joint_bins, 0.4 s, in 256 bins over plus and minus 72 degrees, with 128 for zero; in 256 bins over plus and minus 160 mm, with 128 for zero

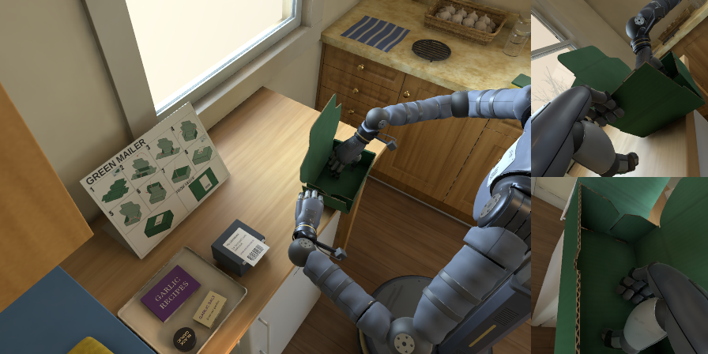R joints 46 29 -63 92 61 -56 -18, 524 -31 908, 4 -1 -100, 39 92 1, 51, tips 15 15 125, 21 81 125, 4 80 125, -12 82 122, -27 83 109. L joints 11 49 -18 93 124 -53 -89, 508 225 980, 34 -54 -77, -22 75 -62, 53, tips 15 -13 125, 21 -81 125, 4 -80 125, -12 -82 122, -28 -84 110. Torso joints 800. Base. Camera 210 882 1957, 38 -53 -76, -81 -58 0

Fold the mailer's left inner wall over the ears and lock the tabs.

128 128 128 128 128 128 128 162 129 127 128 128 128 128 128 128 128 128 128 128 128 128 128 143 128 111 139 112 139 148 142 128 128 128 128 128 128 127 127 128 128 128 128 128 128 128 128 128 128 128
